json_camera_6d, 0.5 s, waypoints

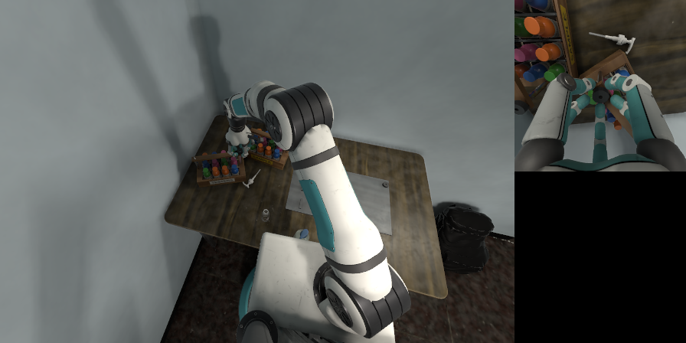R -77 -97 946, 0 52 86, -98 17 -10, 36, tips 0 -26 147, 24 -8 147, 15 21 146, -15 21 147, -24 -8 147. Base. Camera 923, 0 -52 -86
{"arm": {"position": [-0.077, -0.097, 0.946], "rotation": [0.202, 0.839, -0.506, -0.979, 0.173, -0.105], "gripper": 0.036, "thumb": [0.000, -0.026, 0.147], "index": [0.024, -0.008, 0.147], "middle": [0.015, 0.021, 0.146], "ring": [-0.015, 0.021, 0.147], "little": [-0.024, -0.008, 0.147]}, "base": [0.000, 0.000, 0.000]}

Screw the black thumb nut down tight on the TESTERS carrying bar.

{"arm": {"position": [-0.077, -0.097, 0.945], "rotation": [0.956, 0.250, -0.153, -0.293, 0.818, -0.495], "gripper": 0.035, "thumb": [0.000, -0.026, 0.147], "index": [0.024, -0.008, 0.147], "middle": [0.015, 0.021, 0.146], "ring": [-0.016, 0.021, 0.147], "little": [-0.024, -0.008, 0.147]}, "base": [0.000, 0.000, 0.000]}
